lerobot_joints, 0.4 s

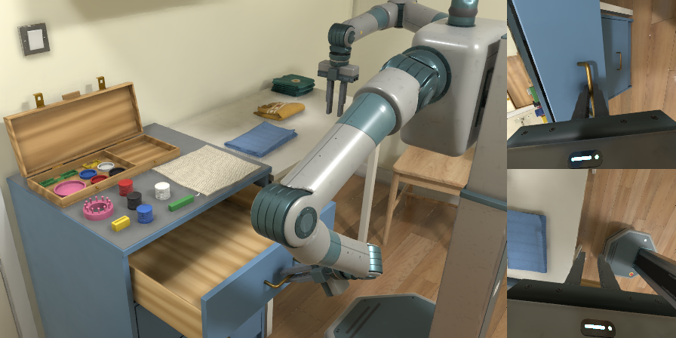R joints 93 41 -98 129 -91 84 -6, 465 -163 931, 0 0 -100, -100 -6 0, 30. L joints 16 73 -115 128 -63 -79 36, 252 397 685, 82 0 -58, -58 0 -82, 10. Torso joints 694. Base. Camera -330 1280 1548, 55 -69 -46, -78 -63 1
{"right_j1.pos": 93.4, "right_j2.pos": 41.4, "right_j3.pos": -97.5, "right_j4.pos": 128.7, "right_j5.pos": -91.4, "right_j6.pos": 84.2, "right_j7.pos": -6.1, "right_grip.pos": 24, "left_j1.pos": 16.1, "left_j2.pos": 73.2, "left_j3.pos": -114.6, "left_j4.pos": 127.5, "left_j5.pos": -63.5, "left_j6.pos": -79.0, "left_j7.pos": 36.0, "left_grip.pos": 8, "t1.pos": 693.8, "forward.pos": 0.0, "left.pos": 0.0, "turn_left.pos": 0.0}

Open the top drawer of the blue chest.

{"right_j1.pos": 93.4, "right_j2.pos": 41.5, "right_j3.pos": -97.5, "right_j4.pos": 128.8, "right_j5.pos": -91.5, "right_j6.pos": 84.1, "right_j7.pos": -6.1, "right_grip.pos": 24, "left_j1.pos": 14.7, "left_j2.pos": 73.0, "left_j3.pos": -115.1, "left_j4.pos": 127.6, "left_j5.pos": -64.9, "left_j6.pos": -80.2, "left_j7.pos": 36.1, "left_grip.pos": 0, "t1.pos": 694.0, "forward.pos": 0.0, "left.pos": -0.1, "turn_left.pos": 0.0}
